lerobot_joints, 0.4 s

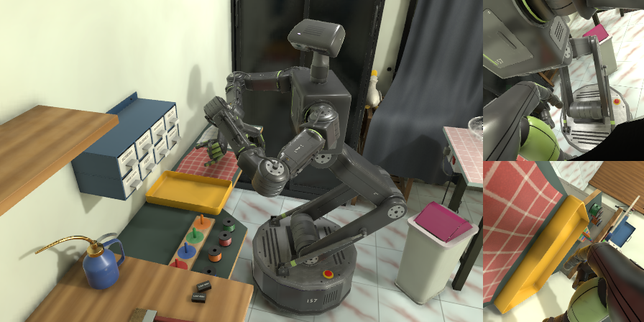R joints 78 31 -95 121 27 -40 -36, 466 62 823, 90 28 -33, -39 85 -35, 53, tips 15 0 125, 15 93 125, 6 44 75, -10 40 66, -21 39 59. L joints 78 53 -60 115 135 -111 -71, 282 211 911, -8 7 -99, 86 50 -4, 53, tips 15 0 125, 15 -93 126, 6 -43 75, -10 -40 66, -21 -39 60. Torso joints 265. Base. Camera 352 1298 1574, -3 -85 -53, -100 3 0
{"right_j1.pos": 78.4, "right_j2.pos": 31.4, "right_j3.pos": -94.8, "right_j4.pos": 120.6, "right_j5.pos": 26.6, "right_j6.pos": -39.8, "right_j7.pos": -36.0, "right_grip.pos": 55, "right_thumb_x.pos": 15.3, "right_thumb_y.pos": 0.3, "right_thumb_z.pos": 124.5, "right_index_x.pos": 15.4, "right_index_y.pos": 93.0, "right_index_z.pos": 125.3, "right_middle_x.pos": 6.1, "right_middle_y.pos": 43.6, "right_middle_z.pos": 74.7, "right_ring_x.pos": -10.0, "right_ring_y.pos": 40.4, "right_ring_z.pos": 66.1, "right_little_x.pos": -21.0, "right_little_y.pos": 39.1, "right_little_z.pos": 59.4, "left_j1.pos": 78.1, "left_j2.pos": 52.8, "left_j3.pos": -59.6, "left_j4.pos": 114.7, "left_j5.pos": 134.5, "left_j6.pos": -111.1, "left_j7.pos": -71.4, "left_grip.pos": 55, "left_thumb_x.pos": 15.4, "left_thumb_y.pos": -0.2, "left_thumb_z.pos": 124.9, "left_index_x.pos": 15.0, "left_index_y.pos": -93.2, "left_index_z.pos": 125.7, "left_middle_x.pos": 6.2, "left_middle_y.pos": -43.2, "left_middle_z.pos": 74.8, "left_ring_x.pos": -10.1, "left_ring_y.pos": -40.4, "left_ring_z.pos": 66.1, "left_little_x.pos": -21.4, "left_little_y.pos": -39.3, "left_little_z.pos": 59.5, "t1.pos": 265.3, "forward.pos": 0.0, "left.pos": 0.0, "turn_left.pos": 0.0}

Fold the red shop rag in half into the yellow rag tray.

{"right_j1.pos": 81.8, "right_j2.pos": 32.0, "right_j3.pos": -91.3, "right_j4.pos": 111.9, "right_j5.pos": 51.4, "right_j6.pos": -48.3, "right_j7.pos": -25.9, "right_grip.pos": 55, "right_thumb_x.pos": 15.3, "right_thumb_y.pos": 0.3, "right_thumb_z.pos": 124.5, "right_index_x.pos": 15.4, "right_index_y.pos": 93.0, "right_index_z.pos": 125.3, "right_middle_x.pos": 5.9, "right_middle_y.pos": 43.3, "right_middle_z.pos": 74.2, "right_ring_x.pos": -10.1, "right_ring_y.pos": 40.6, "right_ring_z.pos": 65.8, "right_little_x.pos": -21.2, "right_little_y.pos": 39.2, "right_little_z.pos": 59.8, "left_j1.pos": 79.0, "left_j2.pos": 41.8, "left_j3.pos": -63.7, "left_j4.pos": 116.7, "left_j5.pos": 119.6, "left_j6.pos": -95.0, "left_j7.pos": -53.9, "left_grip.pos": 55, "left_thumb_x.pos": 15.4, "left_thumb_y.pos": 0.0, "left_thumb_z.pos": 124.8, "left_index_x.pos": 15.0, "left_index_y.pos": -93.4, "left_index_z.pos": 125.6, "left_middle_x.pos": 6.2, "left_middle_y.pos": -43.2, "left_middle_z.pos": 74.9, "left_ring_x.pos": -10.3, "left_ring_y.pos": -40.4, "left_ring_z.pos": 65.8, "left_little_x.pos": -20.8, "left_little_y.pos": -39.1, "left_little_z.pos": 59.5, "t1.pos": 264.2, "forward.pos": 0.1, "left.pos": 0.1, "turn_left.pos": 0.0}
